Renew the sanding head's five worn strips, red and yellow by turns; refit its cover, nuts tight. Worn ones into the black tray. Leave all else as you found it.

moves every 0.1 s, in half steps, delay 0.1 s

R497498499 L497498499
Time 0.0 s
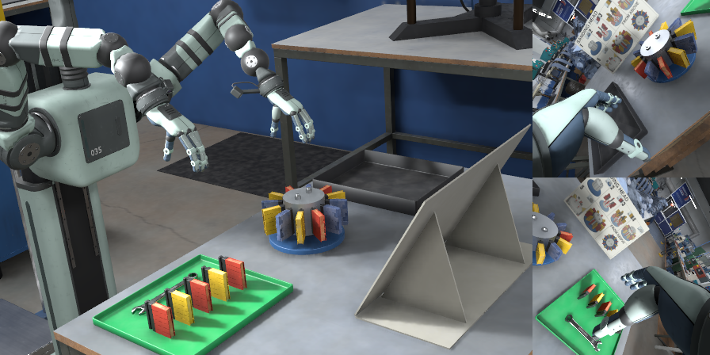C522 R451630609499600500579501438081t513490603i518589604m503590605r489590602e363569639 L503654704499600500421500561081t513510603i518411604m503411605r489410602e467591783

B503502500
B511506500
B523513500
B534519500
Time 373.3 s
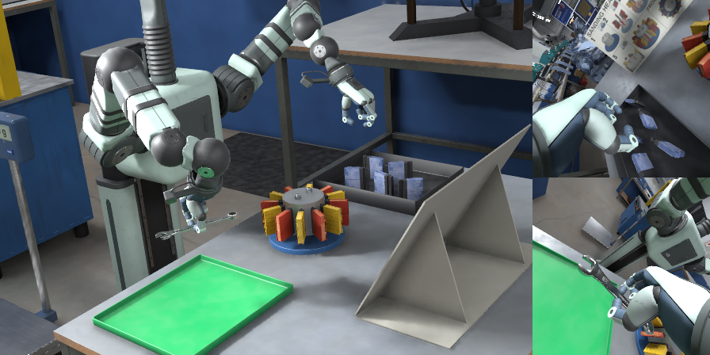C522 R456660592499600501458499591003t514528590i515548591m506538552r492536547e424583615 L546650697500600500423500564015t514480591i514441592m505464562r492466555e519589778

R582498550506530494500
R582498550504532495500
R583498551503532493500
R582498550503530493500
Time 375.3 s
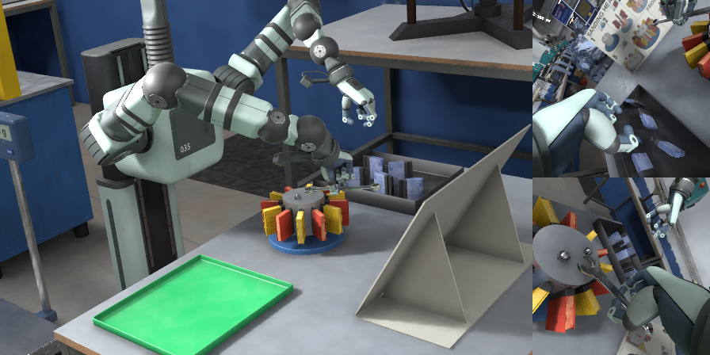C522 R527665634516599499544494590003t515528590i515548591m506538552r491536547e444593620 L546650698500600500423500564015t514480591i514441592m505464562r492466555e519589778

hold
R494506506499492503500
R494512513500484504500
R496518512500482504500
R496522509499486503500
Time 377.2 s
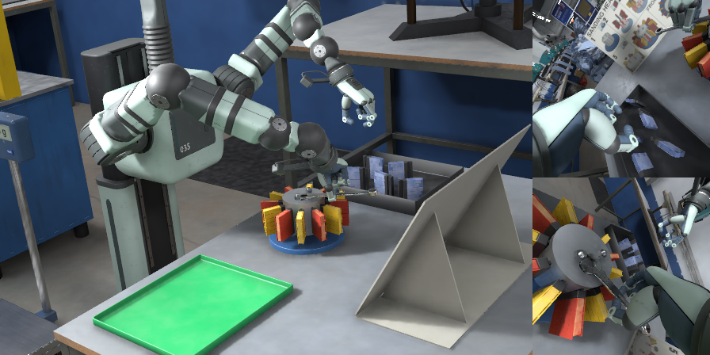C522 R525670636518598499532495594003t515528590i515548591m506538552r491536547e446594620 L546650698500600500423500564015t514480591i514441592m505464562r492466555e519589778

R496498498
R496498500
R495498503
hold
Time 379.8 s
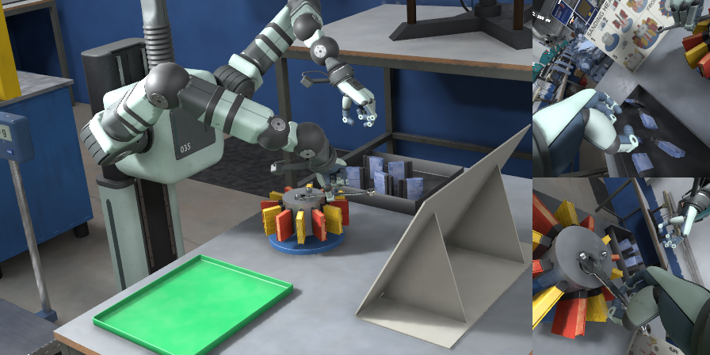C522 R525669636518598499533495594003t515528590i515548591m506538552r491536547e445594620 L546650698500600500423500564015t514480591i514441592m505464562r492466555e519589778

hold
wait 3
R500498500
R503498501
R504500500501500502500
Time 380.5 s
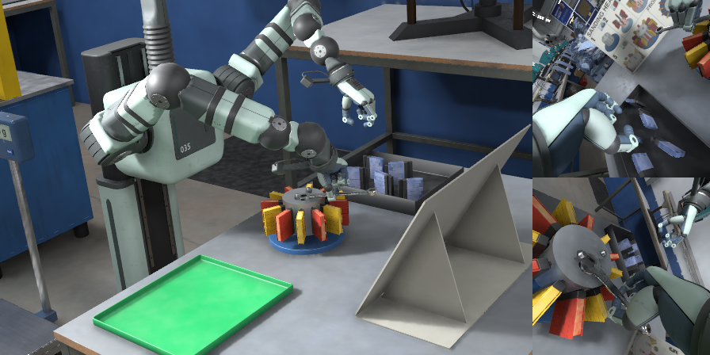C522 R525669636518598499533495594003t515528590i515548591m506538552r491536547e446594620 L546650698500600500423500564015t514480591i514441592m505464562r492466555e519589778

R506502501
R503504501
R500504500
hold
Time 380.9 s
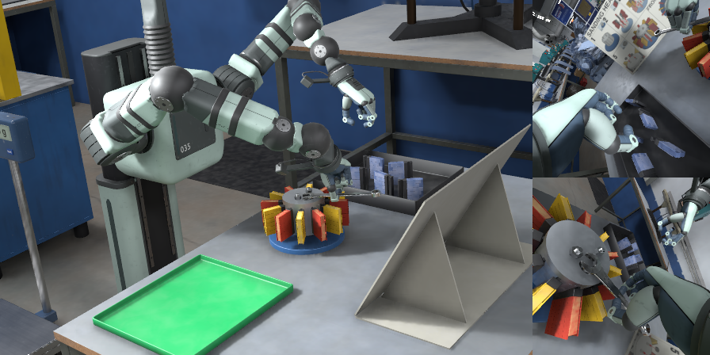C522 R527670636517599499533495594003t515528590i515548591m506538552r491536547e447596620 L546650698500600500423500564015t514480591i514441592m505464562r492466555e519589778

hold
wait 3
R493494500500498496500
R488492500498498489500
R488492500
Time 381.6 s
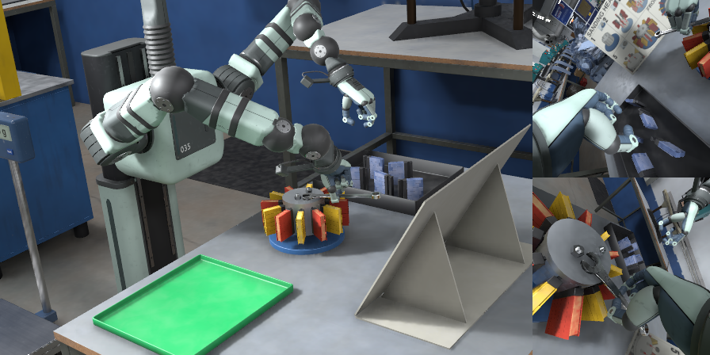C522 R527670636518598499532495595003t515528590i515548591m506538552r491536547e447595620 L546650698500600500423500564015t514480591i514441592m505464562r492466555e519589778

R490496499
R494498502
R495498503
hold
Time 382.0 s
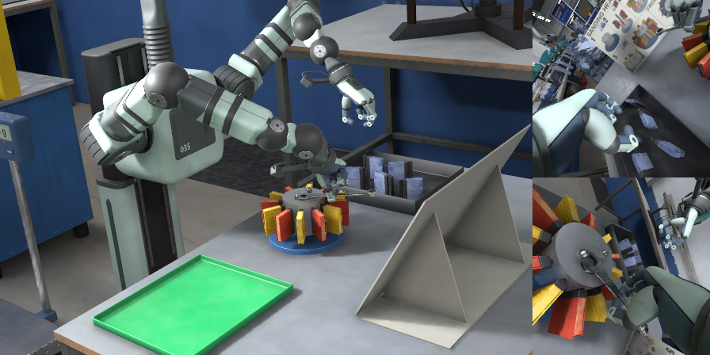C522 R525670636521598498532495595003t515528590i515548591m506538552r491536547e445593620 L546650698500600500423500564015t514480591i514441592m505464562r492466555e519589778

R496498500
R496498498
R495498496
hold
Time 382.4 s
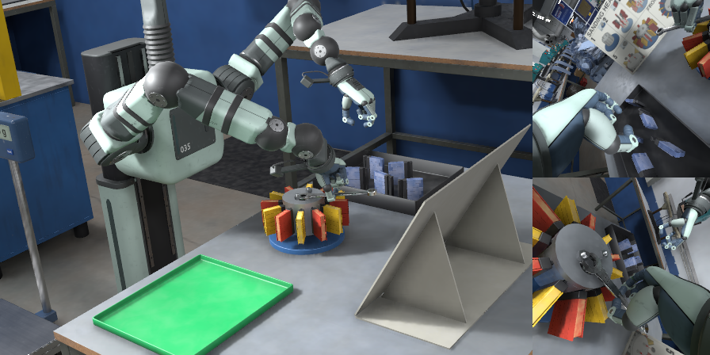C522 R525669636521598498532495595003t515528590i515548591m506538552r491536547e445593620 L546650698500600500423500564015t514480591i514441592m505464562r492466555e519589778

hold
R494498502
R493498504
R492498503
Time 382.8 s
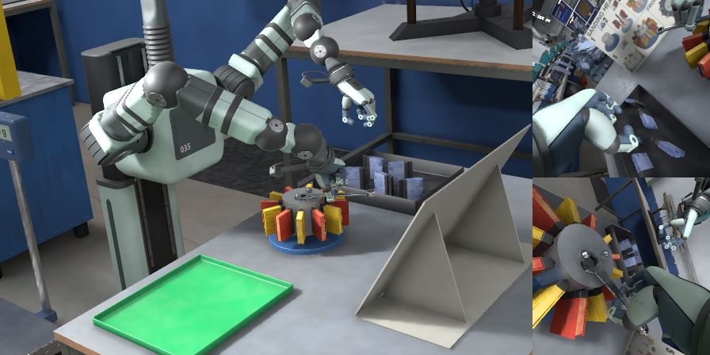C522 R524669636521598498532495595003t515528590i515548591m506538552r491536547e445593620 L546650698500600500423500564015t514480591i514441592m505464562r492466555e519589778

R490500499
R489500498
R490498499
R491498501
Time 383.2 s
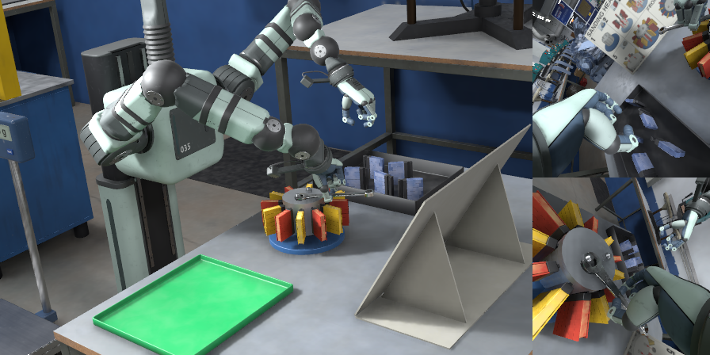C522 R523670636521598498532495595003t515528590i515548591m506538552r491536547e444592620 L546650698500600500423500564015t514480591i514441592m505464562r492466555e519589778

R493498500
R494498499
hold
hold
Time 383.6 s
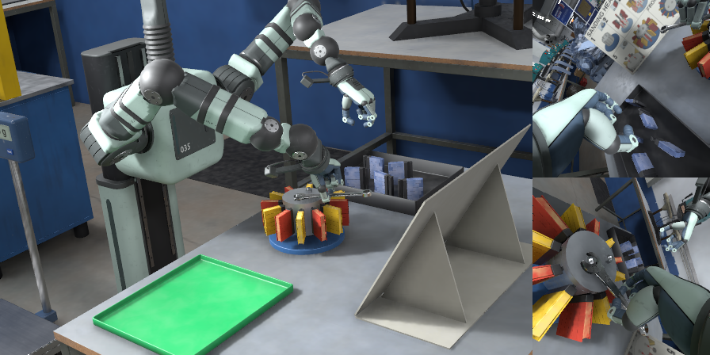C522 R522670636521598498532495595003t515528590i515548591m506538552r491536547e443591620 L546650698500600500423500564015t514480591i514441592m505464562r492466555e519589778

hold
hold
R495498496500506500500
R495498492502516499500
R491498482503530498500
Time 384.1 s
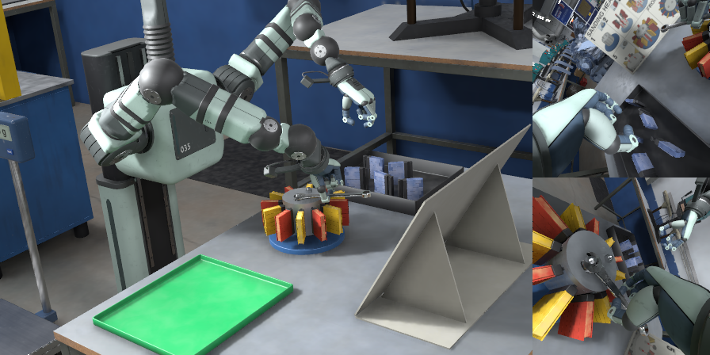C522 R522670636521598498535495594003t515528590i515548591m506538552r491536547e443591620 L546650698500600500423500564015t514480591i514441592m505464562r492466555e519589778

R487498475503542498500
R483498473503550498500
R481498474503552498500e462482489
R478498474505552497500
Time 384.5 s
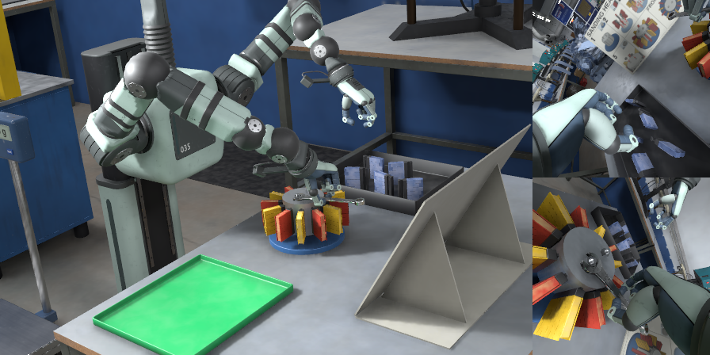C522 R519670630521598493563492578003t515528590i515548591m506538552r491536547e436587618 L546650698500600500423500564015t514480591i514441592m505464562r492466555e519589778

R475498476504552495500
R472498478504554495500
R471500481505554492500
R468500483505552492500
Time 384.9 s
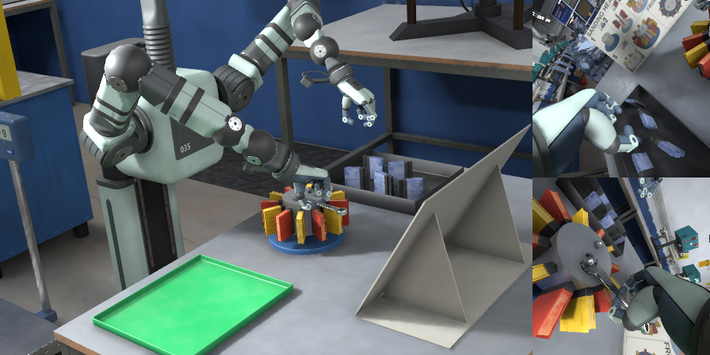C522 R514669625521597488587487547003t515528590i515548591m506538552r491536547e428583617 L546650698500600500423500564015t514480591i514441592m505464562r492466555e519589778

R467500486503552493500
R465500489503554493500
R464500492502554492500i502489493
R465500497501550494500
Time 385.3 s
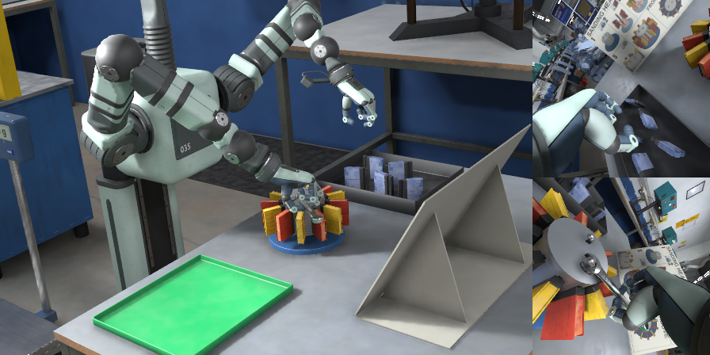C522 R508670623520596482598481509002t515529589i515549592m506538552r491536547e424578620 L546650698500600500423500564015t514480591i514441592m505464562r492466555e519589778

R466502498501546497500t502507497i502488492
R472502501499536498500
R479500501500522500500
R484502501500510500500
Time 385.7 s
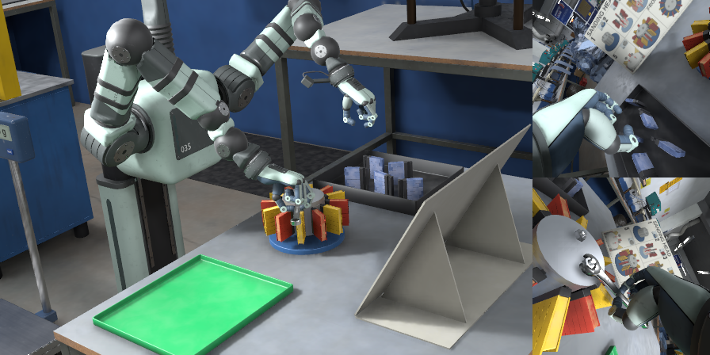C522 R503669622517596476595478480002t515530589i515550592m506538552r491536547e427573630 L546650698500600500423500564015t514480591i514441592m505464562r492466555e519589778

hold
hold
R490500499501500502500
hold
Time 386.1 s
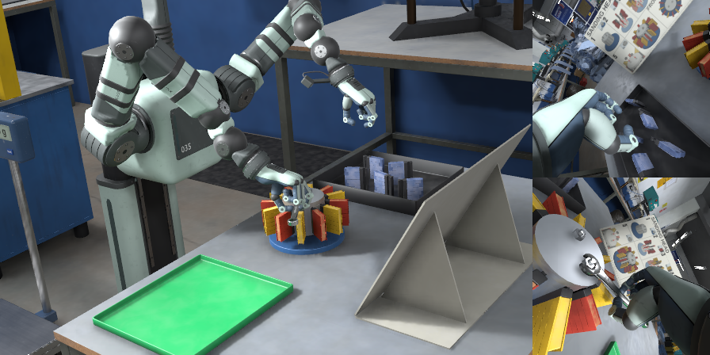C522 R503670622516596476595478477002t515530589i515550592m506538552r491536547e428572632 L546650698500600500423500564015t514480591i514441592m505464562r492466555e519589778

hold
R488502500500502500500
R487502501500504500500
R483502504499506503500
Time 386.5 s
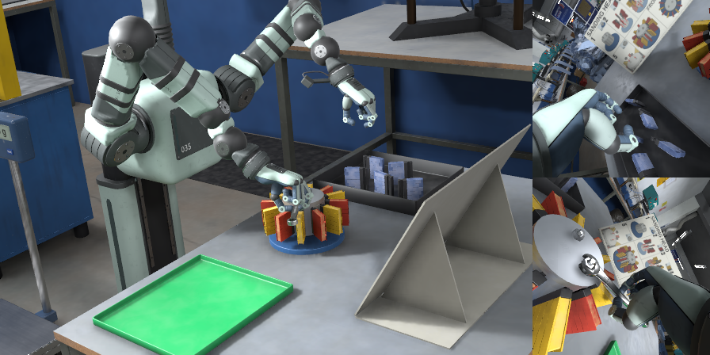C522 R502670622516596476594478476002t515530589i515550592m506538552r491536547e428572633 L546650698500600500423500564015t514480591i514441592m505464562r492466555e519589778

R479502504499510503500t501506498
R475502506500514500500
R475500506501520497500
R477502508501524497500
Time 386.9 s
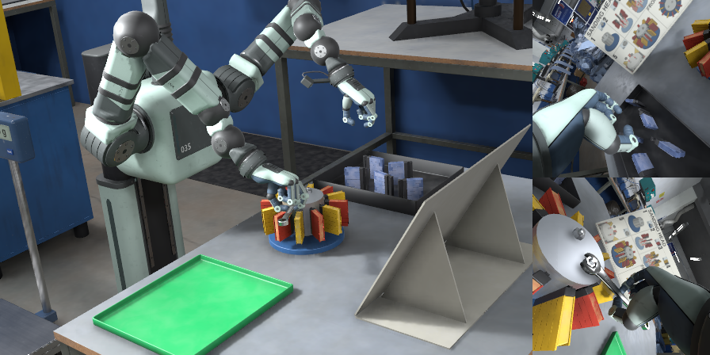C522 R500669623514596474592477467002t515530589i515550592m506538552r491536547e430570637 L546650697500600500423500564015t514480591i514441592m505464562r492466555e519589778

R477502508499524498500
R477502508500522500500
R478502510500520500500
R479504508500516500500t502505499i503486491
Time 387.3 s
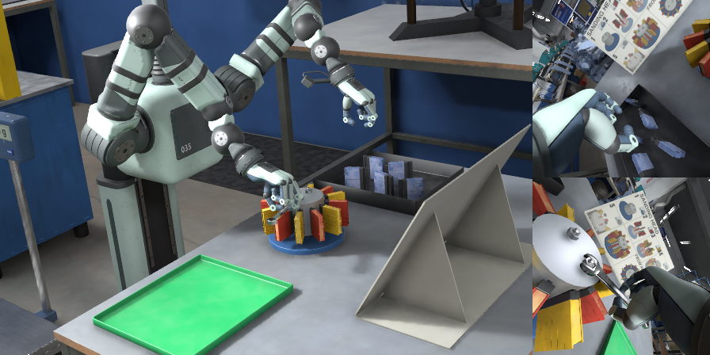C522 R497669624512595472584476452002t515530589i515551592m506538552r491536547e435569647 L546650698500600500423500564015t514480591i514441592m505464562r492466555e519589778

R483502506500510500500
hold
hold
hold
hold
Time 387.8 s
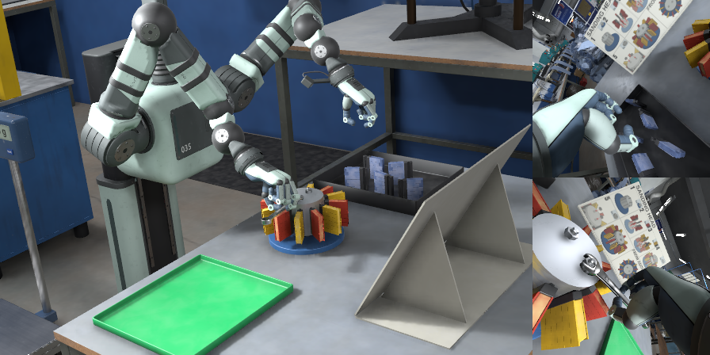C522 R496669624511595471581475447002t515530590i515551592m506538552r491536547e437569652 L546650697500600500423500564015t514480591i514441592m505464562r492466555e519589778

hold
R498502501506486517500
R507500496512472530500
R505498497511478521500t501505498i503486491
R502500499t501507497
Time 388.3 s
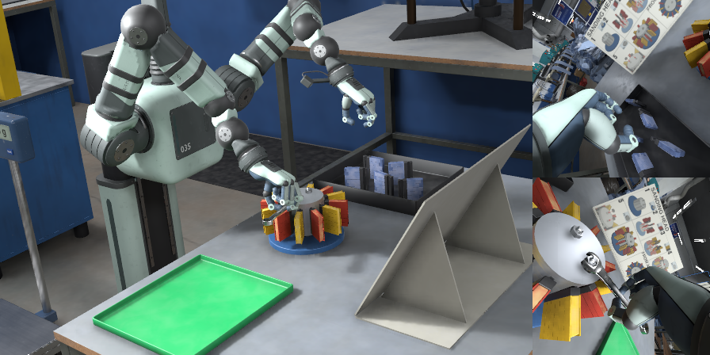C522 R497669623501597477589488456003t516528591i515549591m506538552r491536547e433569645 L546650698500600500423500564015t514480591i514441592m505464562r492466555e519589778

hold
R499500503t500509496
hold
R497498502500498500500
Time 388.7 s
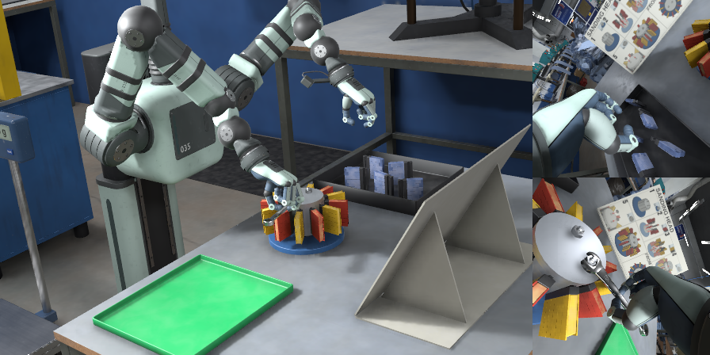C522 R497670623500597478590490457003t515528591i516548591m506538552r491536547e432569643 L546650698500600500423500564015t514480591i514441592m505464562r492466555e519589778

hold
hold
R497500499
R496498498
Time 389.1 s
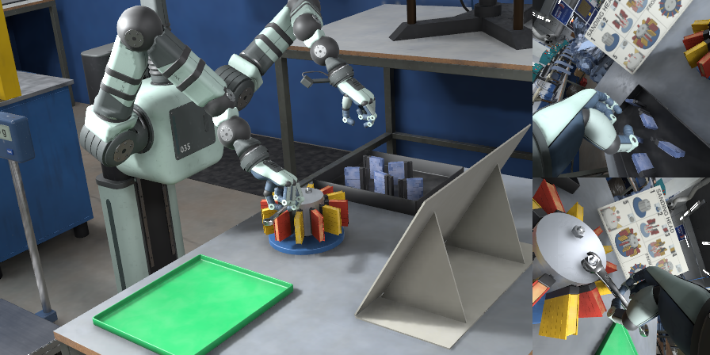C522 R497669623500597477590490458003t515528591i516548591m506538552r491536547e432569643 L546650698500600500423500564015t514480591i514441592m505464562r492466555e519589778

R496498493
R496498490
R494498487
R494498483
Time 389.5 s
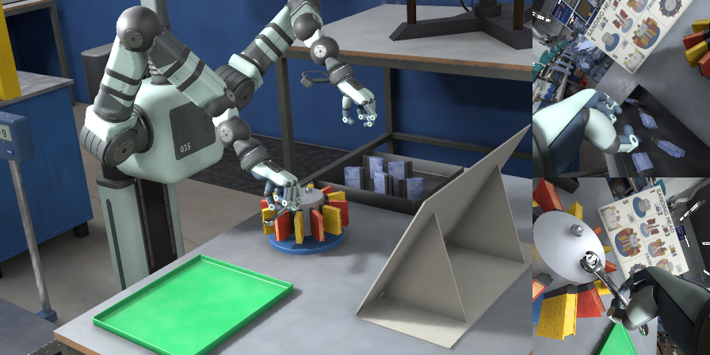C522 R497669623500597478590490458003t516527591i516548590m506538552r491536547e431569642 L546650698500600500423500564015t514480591i514441592m505464562r492466555e519589778

R492500479
R493498481t500511494i501491496
R496492490t500508496i500495500
R499484498t499498502i498504505m499498510r501497508
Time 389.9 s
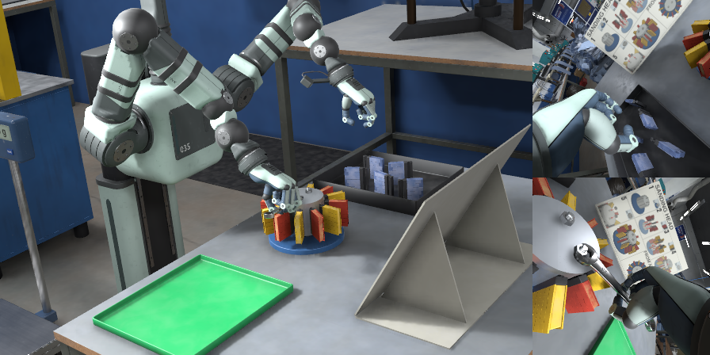C522 R496669619500597478590490458000t515532589i518541587m506538552r491536547e430569639 L546650697500600500423500564015t514480591i514441592m505464562r492466555e519589778

R498478501t500501502i498501503
Rt500503501
Rt500505500
Rt500503498i500497498
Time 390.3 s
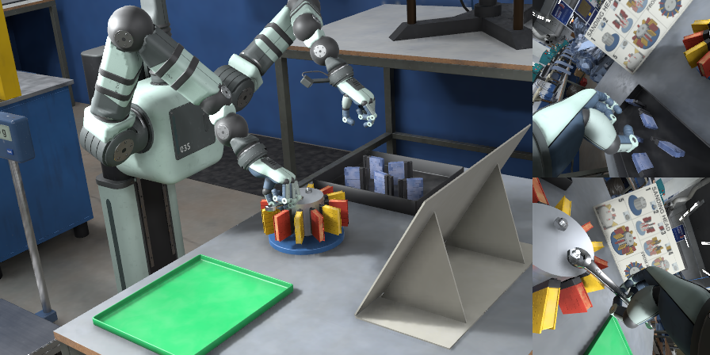C522 R496666619500597477590490458000t514533591i516543592m505536561r492533555e428568640 L546650698500600500423500564015t514480591i514441592m505464562r492466555e519589778

Rt501508495i501492495m500500498r500501498 Lt504498501i500497502m500500501
Rt502511493i502489493r500500497 Lt524486502i500484507m500499514r500501507
Rt502511493m500500497 Lt538470495i502462504m498472540r498491531
Rt502511493i501490493r500500498 Lt536456482i503451492m498427534r495454544
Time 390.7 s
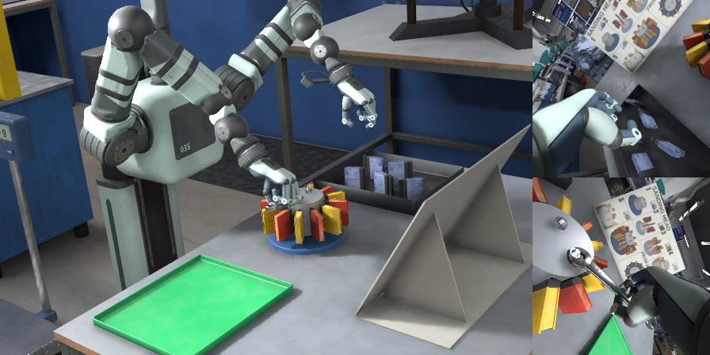C522 R496666619500597477590490458000t514534590i517542591m505536559r492534553e428568640 L546650698500600500423500564013t529473594i514430598m505464572r492468561e519589778

Rm501500497r500500498 Lt516451472i506461486m499413506r493418522
Ri502490493r500500498 Lt495460474i507480488m501437483r495423493
Rm500500497r500500498 Lt489476485i505492494m501481489r499463486
Ri502491493r500500498 Lt492491495i502500501m501498498r501491493
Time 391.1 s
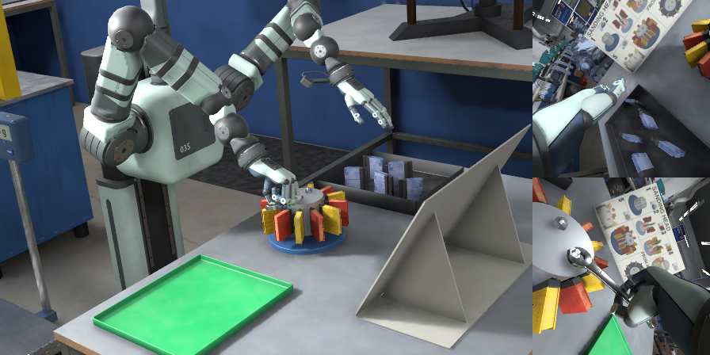C522 R496666619500597477590490458000t514534590i516542591m506536556r492534550e428568640 L546650698500600500423500564026t554419565i520384586m503376591r485387590e519589778

Rm500500498r500501498 Lt497505504i495521516m500523513r501508505
Rt502510493m500501498 Lt494519510i492548523m500560510r502541514
Rr500501499 Lt486530510i494566516m501579480r505573494
Rt502509493i502492493 Lt476537501i498552505m501558462r505568463
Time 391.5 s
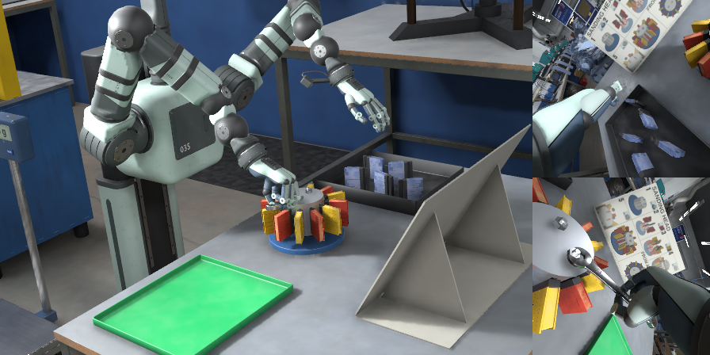C522 R496666619500597477590490458000t514534590i516542591m505537553r492535548e428568640 L546650698500600500423500564000t545426571i514416605m503421605r487412600e519589778

Rr500501499 Lt476531496i501528498m502525466r502538457
Lt485518496i500509498
Rt502509494i503493494 Lt492509498m500502494
Lt497503498i500502500m500500496r501500497
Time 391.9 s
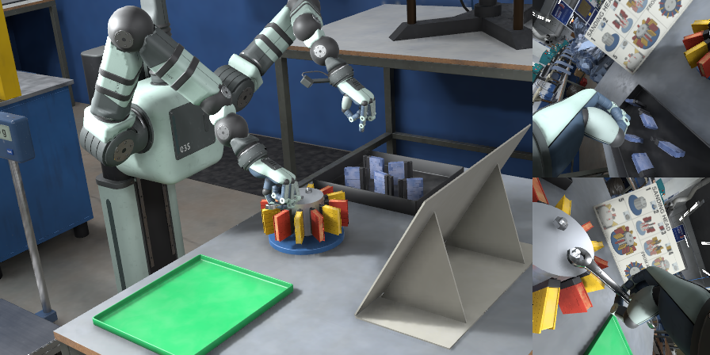C522 R496666619500597477590490458000t514534589i516542590m505537553r492536547e428568640 L546650698500600500423500564000t520460570i514455606m505463566r491467558e519589778

R497500499502500499500 L489498490499506498500t498502498i501504499
R497500499503500498500i502492495 L477498472497518495500
R497504499508498497500t502510495i502491495 L462500448494532494500i500503499
R499510498511498495500 L448500429490546492500t500501500
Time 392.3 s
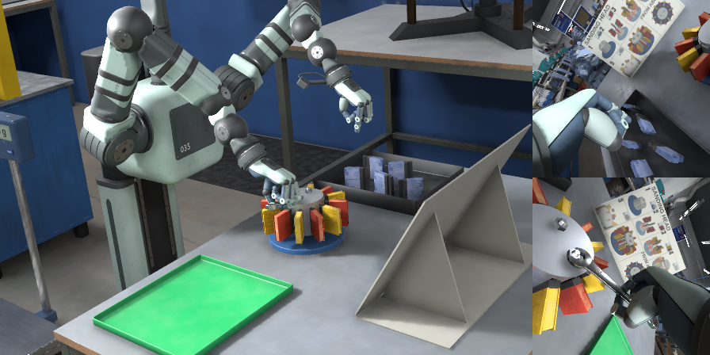C522 R496667619501598479590490458000t514534589i516542590m505537553r492536547e427568639 L543650694502600499429503570000t518462567i515460605m505463563r492467556e520589778

R500512496515498493500 L440500417487554491500
R501512497516498492500i502491494 L438500414486556493500
R499512498516500495500t502511494 L438498414486556493500
R498512501515500498500i502490494 L438498414485556495500
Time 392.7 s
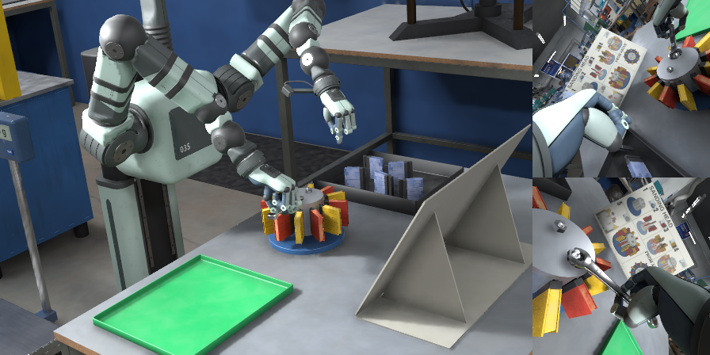C522 R497670619506599490590491458000t514534590i516542591m505537553r492536547e425571632 L531650676505599488462513591000t518463568i515461604m505463563r492467556e522589772

R499510503515500498500 L439500416485556498500e530522455
R499508503513500499500 L439500416483556499500
R498506504509500499500 L441502415482556502500
R499502506i502490493 L441506415482556502500
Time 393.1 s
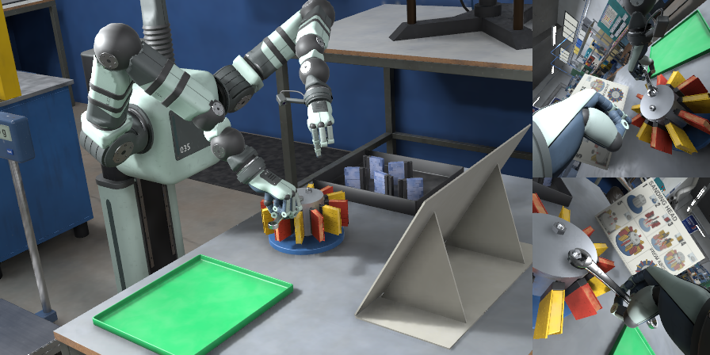C522 R497672619507600500590494457000t514534590i516542591m505537553r492536547e423573626 L518650657500597476501524597000t518463568i515461604m505463563r492467556e528592762

L445516421483552504500
R498500504 L452530433486546504500
L469532456490530504500
L485524481
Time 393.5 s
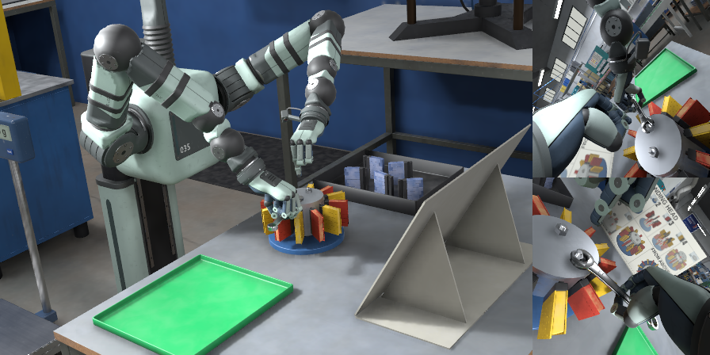C522 R497673620507600501590494457000t514534590i516542591m505537553r492536547e423574626 L507655641488594468534534588000t518463568i515461604m505463563r492467556e532598746

L494512499498504501500
L498504504
hold
hold
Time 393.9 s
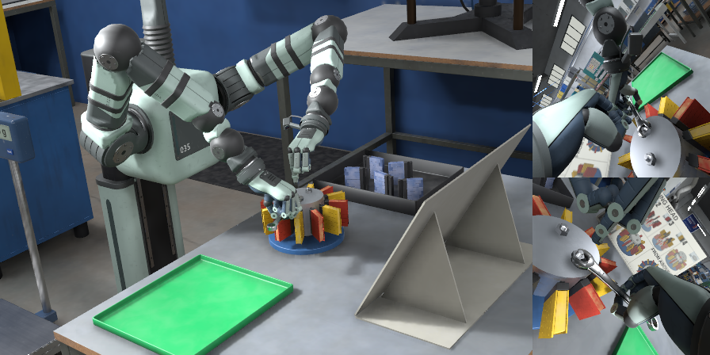C522 R497673620507600501590494457000t514534590i516542591m505537553r492536547e423574626 L506658640486594468537535586000t518463568i515461604m505463563r492467556e533601742

hold
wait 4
L499500503
hold
L498498504
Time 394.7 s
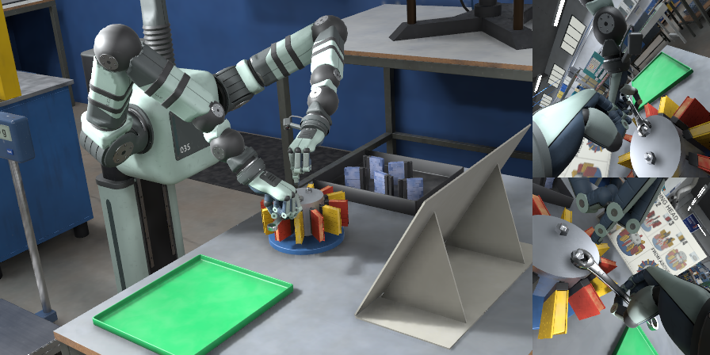C522 R497673620507600501590494457000t514534590i516542591m505537553r492536547e423574626 L506658640486594468537535586000t518463568i515461604m505463563r492467556e533601743

hold
L498498501
L497500499
L496506498
L495512496
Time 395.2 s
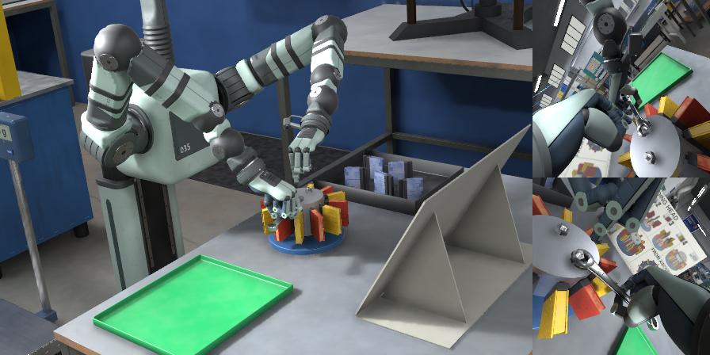C522 R497673620507600501590494457000t514534590i516542591m505537553r492536547e423574626 L506658640486594468537535586000t518463568i515461604m505463563r492467556e533601743

L495518492
L492522488
L495522492
L496520498
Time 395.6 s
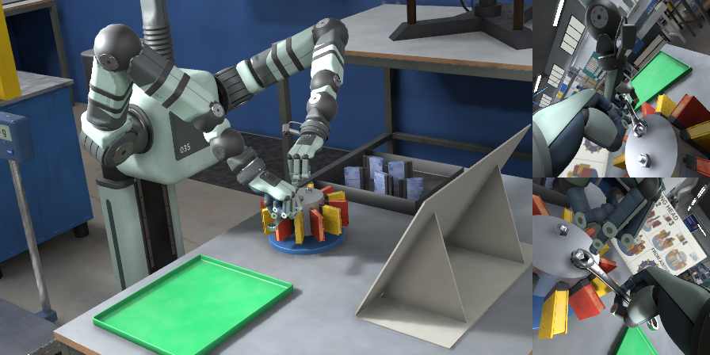C522 R497673620507600501590494457000t514534590i516542591m505537553r492536547e423574626 L505662638486594468537535586000t518463568i515461604m505463563r492467556e534602740

L498514501
L498510501
L498506501
L498504501
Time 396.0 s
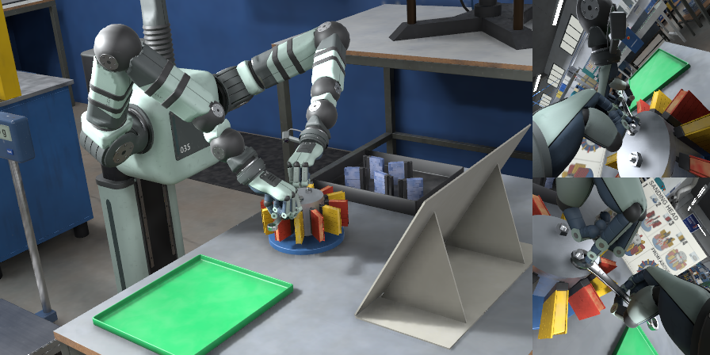C522 R497673620507600501590494457000t514534590i516542591m505537553r492536547e423574626 L505665637486594468537535586000t518463568i515461604m505463563r492467556e534604738

hold
Li500498501
hold
Li500497501
hold
Li499497501
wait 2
R498498501502498499500
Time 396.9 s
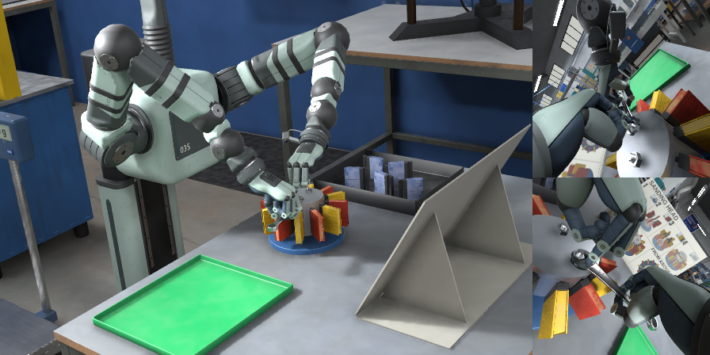C522 R497673620507600501590494457000t514534590i516542591m505537553r492536547e423574626 L505665637486593467537536586000t518463568i514459605m505463563r492467556e534604738

Rt502505497i501497497m500500502r500500502
R498498501t501495500i499508500m500499506r500498505
Rt500488501i498515500m500499508r500498507 Li500499500
Rt500487502i498514501
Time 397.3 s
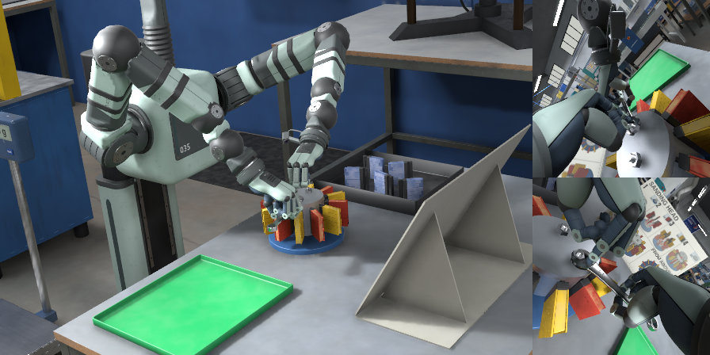C522 R497673620507600502590494458000t515532590i516546591m505536557r492534551e422574625 L505665637486593467537536586000t518463568i514459605m505463563r492467556e534604738

Rt499489501m500500504r500500504
Rt500495499i499503500
Rt500499499 Li500501500
Rt500501499 Li500502500
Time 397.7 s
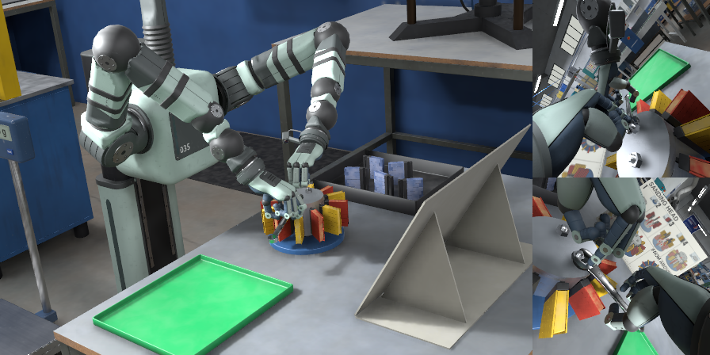C522 R497673620508600502590494458014t514520591i514557591m505536562r492534556e422574625 L505665637486593467537536586000t518463568i514458605m505463563r492467556e534604738

hold
Rt500501500
Li500502499
hold
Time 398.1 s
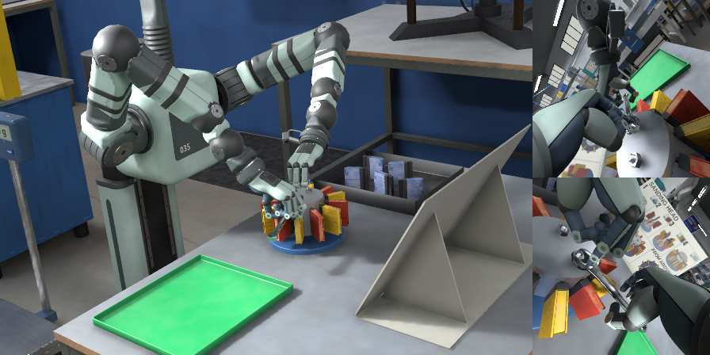C522 R497673620507600502590494458013t514521591i514557591m505536562r492534556e422574625 L505665637486593467537536586000t518463568i514458605m505463563r492467556e534604738

hold
R499498503501500502500 Li500499500
R500498504504498502500 L499504503
R501498509507496503500
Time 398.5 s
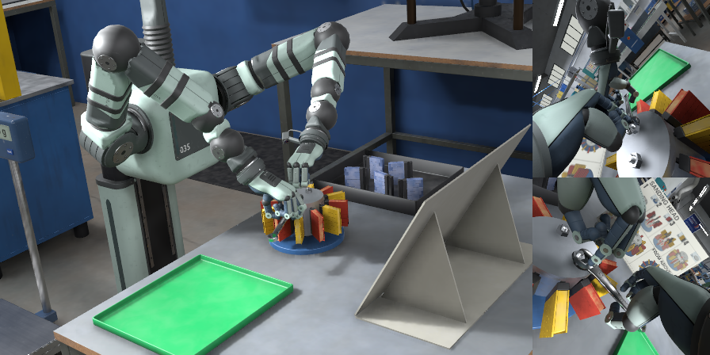C522 R497673621507600502590495458013t514521591i514557591m505536562r492534556e422574625 L505665637486593467537536586000t518463568i514458605m505463563r492467556e534604738

R500500512509496504500 Li500504499
R501500509508496502500 Li501505499
R499500506506496501500 Li501505498
R499500503 Li500503499
